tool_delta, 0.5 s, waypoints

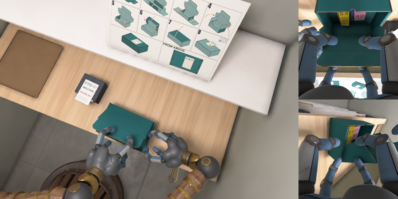R 15 1012 31, -70 63 33, -28 -67 69, 65, tips 0 -42 179, 42 -5 178, -3 42 178, -42 0 179. L -133 916 34, 29 73 62, -86 49 -17, 82, tips 0 50 179, 51 0 179, 0 -51 179, -50 0 179. Base. Camera 1134, 0 97 22, 100 0 0

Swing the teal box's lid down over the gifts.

R458565468510497464555t500472500i528505501m503528501r472500500 L560562519506494500499i500500500m501502500r500500501 B500500500
